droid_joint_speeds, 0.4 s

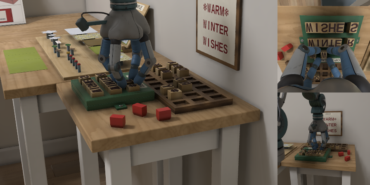R joints 39 -19 17 115 0 48 -60, 519 -222 43, 0 0 -100, 76 65 1, 33, tips 0 -26 158, 26 0 157, 0 26 157, -25 0 157. Torso joints 515. Base. Camera 155 -1108 337, 38 86 -33, 91 -41 -4

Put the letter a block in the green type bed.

[0.00, 0.00, -0.04, -0.02, 0.00, 0.05, 0.00, 0.78, 0.000, 0.000, 0.000, 0.000, 0.000, 0.000, 0.000, 0.000, 0.000, -0.003, 0.000, 0.001, 0.000, 0.000, 0.000, 0.000]
